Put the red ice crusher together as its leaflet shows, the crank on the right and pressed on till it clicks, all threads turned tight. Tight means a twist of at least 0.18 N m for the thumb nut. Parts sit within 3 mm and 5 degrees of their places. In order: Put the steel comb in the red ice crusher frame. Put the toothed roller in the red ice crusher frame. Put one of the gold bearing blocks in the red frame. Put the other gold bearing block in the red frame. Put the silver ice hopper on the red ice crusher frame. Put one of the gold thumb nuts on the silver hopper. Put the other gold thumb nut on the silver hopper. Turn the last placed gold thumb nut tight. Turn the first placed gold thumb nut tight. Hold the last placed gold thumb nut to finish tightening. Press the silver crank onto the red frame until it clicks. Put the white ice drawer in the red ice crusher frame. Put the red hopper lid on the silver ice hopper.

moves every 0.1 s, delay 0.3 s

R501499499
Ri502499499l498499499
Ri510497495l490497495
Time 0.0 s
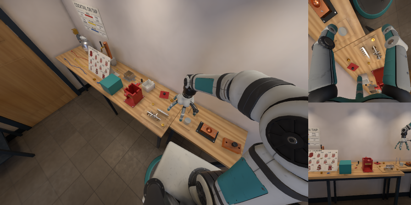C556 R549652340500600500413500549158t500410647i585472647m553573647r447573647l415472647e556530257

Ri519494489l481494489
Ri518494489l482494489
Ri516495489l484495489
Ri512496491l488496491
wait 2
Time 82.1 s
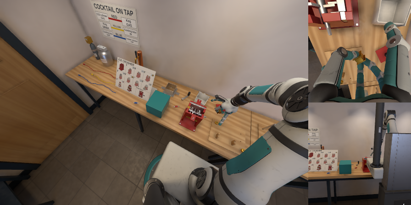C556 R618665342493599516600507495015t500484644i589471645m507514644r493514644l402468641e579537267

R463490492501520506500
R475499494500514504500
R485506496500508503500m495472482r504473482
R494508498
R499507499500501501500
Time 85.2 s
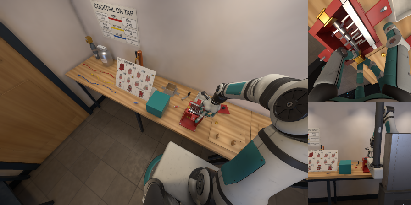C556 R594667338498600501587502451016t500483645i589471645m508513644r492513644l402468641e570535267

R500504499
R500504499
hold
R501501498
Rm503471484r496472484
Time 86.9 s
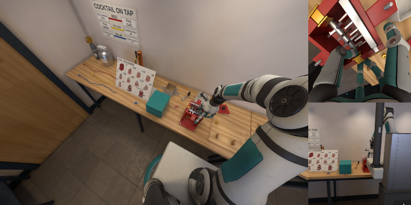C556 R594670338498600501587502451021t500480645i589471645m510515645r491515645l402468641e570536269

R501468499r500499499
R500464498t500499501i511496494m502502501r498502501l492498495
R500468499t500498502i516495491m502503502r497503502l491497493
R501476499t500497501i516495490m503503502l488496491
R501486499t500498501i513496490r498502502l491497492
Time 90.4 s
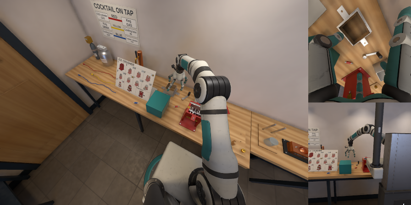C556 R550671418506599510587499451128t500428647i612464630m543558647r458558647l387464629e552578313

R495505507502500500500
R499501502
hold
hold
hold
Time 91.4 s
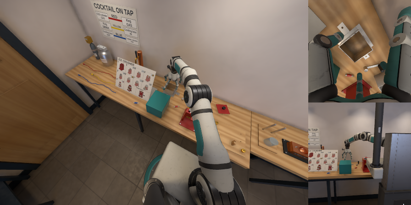C556 R546681425506599512588500452128t500428647i612464630m543558647r458558647l387464629e550593319

R500525498
R500514498
R500507498
hold
hold
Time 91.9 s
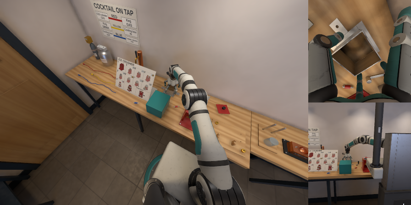C556 R546697425506599512588500452128t500428647i612464630m543558647r458558647l387464629e550601320

R501499498
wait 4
R500498498
hold
hold
hold
Rt500507500i501500499m498498500r502498500
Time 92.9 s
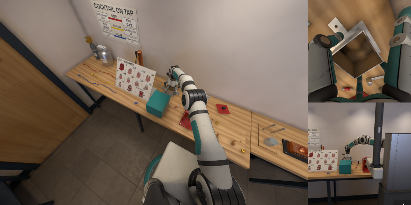C556 R546697425506599512588500452128t500428647i612464630m543558647r458558647l387464629e550601321

Rt500510500m496495500r504495500
Rt500513500m495493500r505493500
Rt500508500i502499498m494491500r506491500
Rt500493500m493491500r507491500
Rm493491500r507491500
Rt500503500i501500499m496495500r504495500l501500501
Rt500526497i498501502m489485497r511485497l504501503
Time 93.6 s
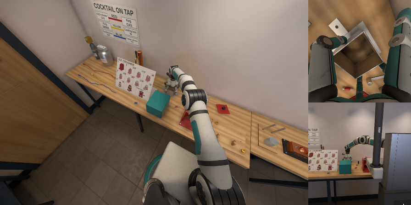C556 R546697425506599512588500452106t500440647i611464631m537550647r463550647l387464629e550601321

Rt500542491i495501504m482475492r518475492l506502505
Rt500541488i493502506m481472490r519472490l506502505
Rt500545485i493502505m481466487r519466487l506502505
Rt500543486i494502505m485468489r515468489l506502505
R501496498t500539489i494502504m488470491r512470491l506502504
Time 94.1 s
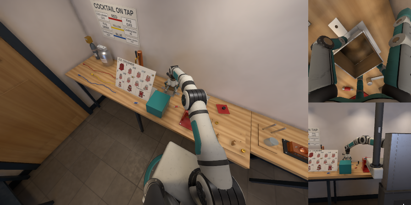C556 R546697425506599512588500452093t500440647i608465634m527544646r473544646l392465633e550602320

R500493498t500537490i494502504m490472492r510472492l506502504
R501487498500499500500t500534491i496501502m492473493r508473493l506502504
R501479496500497500500t500533492i496501502m493474493r507474493l507502504
R504470491500494500500i496502502m494474494r507474494l506502504
R507462484499490500500t500533493i495502503r506474494l505502503
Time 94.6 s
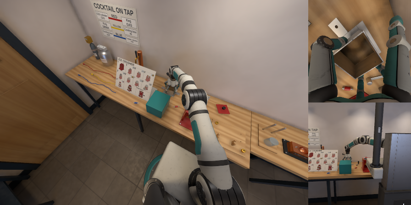C556 R546696424506599512588500452092t500441646i598468641m526544646r474544646l401468640e550600320

R511455478499484500500i495502503m495474494l504501502
R513452473498479500500i496501502r505474494l501500500
R515449469498477500500l501500500
R516448467498476500500t500534492m495474494r505473494l502501500
R516448467498475501500i498501500m495473494l502501501
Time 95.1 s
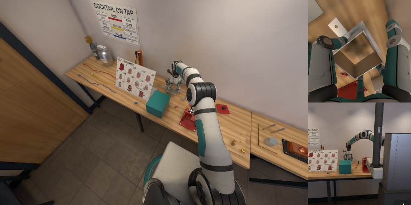C556 R549679417504599512596499470092t500440646i592470644m527543646r473543646l409470644e553577313

R516449467498475501500
R518453465499475500500m496473494r504473494
R519459462499475500500
R521469457499475501500m498474494r503474494
R523480452499475501500
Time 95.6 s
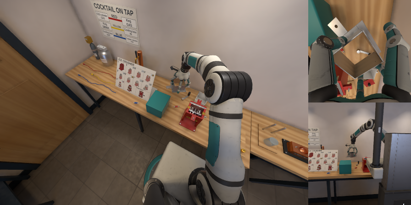C556 R557653401499599511599499515092t500439646i588471645m527543646r473543646l410471645e558553296

R526489448499475501500t500534492m499474494r501474494
R527495446500475501500
R528498445500475501500
R527499445500476501500
R525502450500478501500m500474494r500474494
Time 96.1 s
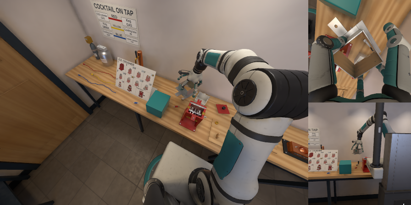C556 R569641377494599509581500558092t500439646i589472645m527542646r473542646l411471645e563538275

R520508459500482501500
R515513471500487501500
R509515482500492500500m501474494r499474494
R505513491500496500500
R502510495
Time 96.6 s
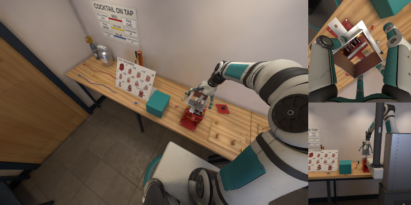C556 R581644352489599507553500585092t500439646i588472645m527542646r472542646l411471645e565532262

R501505498t500535492m502474494
hold
Rm503473494r498474494
hold
hold
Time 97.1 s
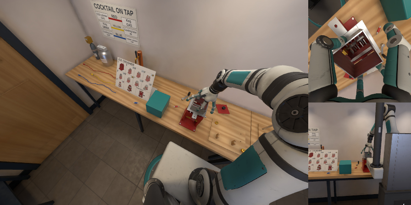C556 R583650349488599507548500588092t500439646i588472645m527542646r472542646l411471645e566533263

R501500498
R501502498m504473494r497473494
R501503499
R501503499
R501503499t500536492m505473494r495473494
R501503498
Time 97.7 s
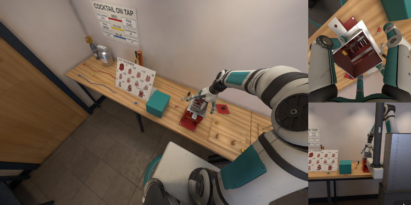C556 R583651349488599507548500588092t500438646i588472645m528541646r472542646l411471645e566533263

R500504498
R500504499
R500504499
R501503498
R501503498m506473494r494473494
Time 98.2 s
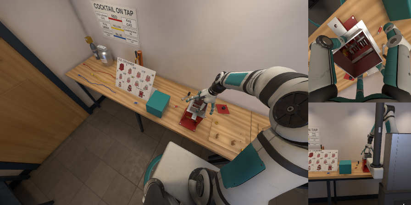C556 R583655349488599507548500588092t500438646i588472645m528541646r472541646l411471645e567534265

R500504499
R500504499
R500503498
R501501498t500538491r494473493
hold
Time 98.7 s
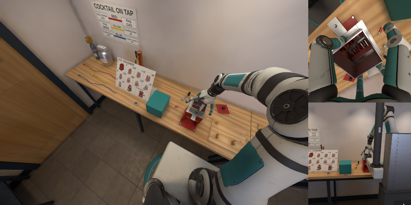C556 R583658349488599507548500588092t500438646i588472645m529541646r472541646l411471645e567534267

Rm506472493r494472493
hold
hold
R500498499
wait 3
R501499498t500524497m501483497r498483497
Rt500504500m501497500r499497500
Rt500499500m501500500r499500500
Rm501501500r499501500
hold
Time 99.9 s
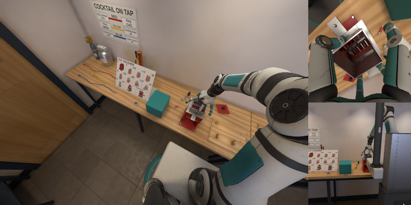C556 R584658349488599507548500588094t500436646i588472645m529541646r471541646l411471645e567534267

Rt500501500m501500500r499501500
R500499499t500497500i504499498m504504500r496504500l496499498
Rt500493500i513495493m509510500r491510500l487496493
Rt500490500i514495492m512514500r489513500l485495491
Rt500494500i516495490m508510500r492509500l487496491
Rt500499500i512496491m503504500l491497493
Rt500503500i509497493r499501500l491497493
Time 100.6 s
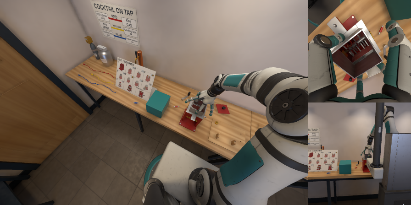C556 R584658349488599507548500588121t500427646i601467638m539553647r462553647l398467638e567534267

R500497498
R500493498t500503500i503499497
R500484498t500503500l498499498
R501470499
R501463499
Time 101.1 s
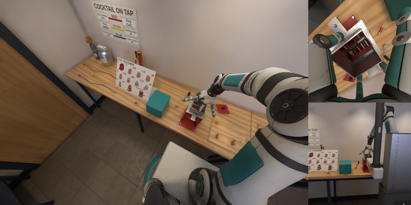C556 R584657349488599506548500588123t500429646i612464630m541555647r460555647l389464631e567534266

R501467499l499500499
R500478499
R500490499
hold
hold
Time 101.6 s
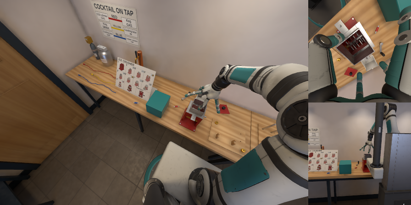C556 R584642349488599507548500588121t500431646i612463629m541555647r460555647l387464629e565531259

hold
R506499497t500501500r501499500
R513499495499501500500t500505500m497497500r503496500
R523499492498502499500t500508500m495494500r505494500
R531499489498503499500t500510500m494491500r506492500
R539500487498503498500t500509500m493491500r507491500
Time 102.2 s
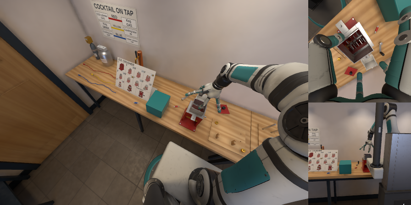C556 R585641349488599506548500588121t500432646i612463629m540555647r460555647l387464629e566531259

R545500485498504498500m493491500r507491500
R547499485497504498500t500504500m493491500r507490500
R547499485497504497500t500506500m493490500r507490500
R547499485497504497500t500508500m493490500r507490500
R546500484497504497500t500510500m493490500r507490500
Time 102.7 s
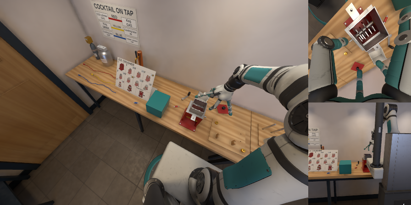C556 R604641343490599503553502584092t500444646i612463629m531543647r469543647l387464629e571532260

R542505486497504497500t500511500m493490500r507491500
R535513488497504497500t500511500m493490500r507491500
R525522492497504497500t500511500m496494500r504494500
R515531494498504497500t500511501m497496500r503495500
R507540497498504497500r501499500
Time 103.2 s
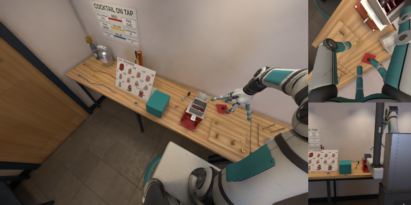C556 R628643336495600498560505580060t500458646i612463629m521529647r479529647l387464629e579535264

R502546498498504497500t500508496i499500501m493491496r506491496l502500502
R499549499498504497500t500502500i501500500m499498500r501499500l500499500
R499548499498504497500t500502500m499499500r501499500l500499500
R499542499498504498500t500511496i497501503m496494497r505494497l502501501
R499535499498503498500t500500501i499500501m501501501r499501501l500501500
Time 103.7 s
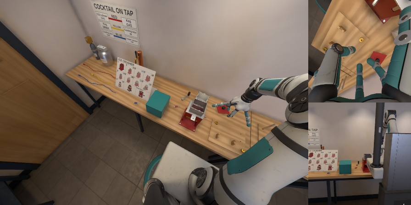C556 R634663334499600493566506575036t500472645i612463629m515520645r485520645l388463630e586542273

R500525499499502498500t500498501l499500499
R500516499t500495503m503504502
R500507499
hold
hold
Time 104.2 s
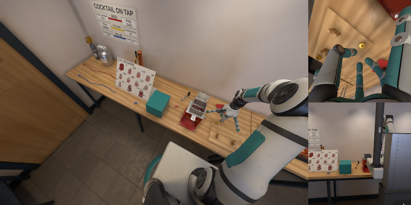C556 R634683334502599490570506571035t500474646i613463629m515520646r485521646l388463629e591549281

hold
hold
R500500499
hold
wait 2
R500508500
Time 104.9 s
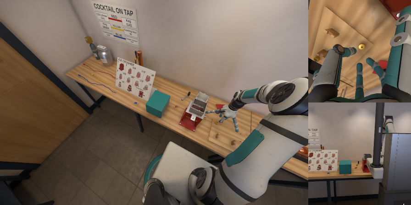C556 R634684334502599490570506571038t500473647i613463629m516522647r484522647l387463629e591549281

R500518500500501500500
R500529500
R500535500500500499500
R499531500500500499500
R499521500
R500512499
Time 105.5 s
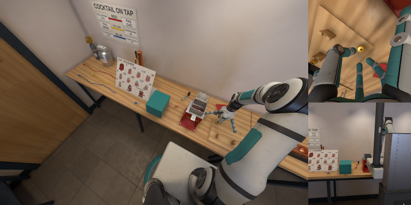C556 R634696335502599489570506571038t500473647i613463629m516522647r484522647l387463629e594556287

R500506498
R500502499
hold
hold
hold
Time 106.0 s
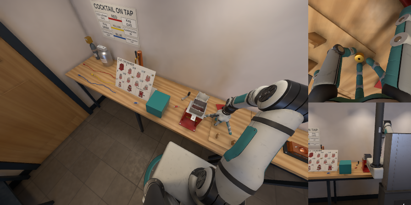C556 R634703335503599490571505571038t500473647i613463629m516522647r484522647l387463629e596560290

Rt500504500m498497500r502497500
Rt500508500m496494500r504494500
Rt500510500m494492500r506492500
Rt500506500m497496500r504495500
Rt500505500m497495500r504495500
Rt500507496m496495497r504494496l501500501
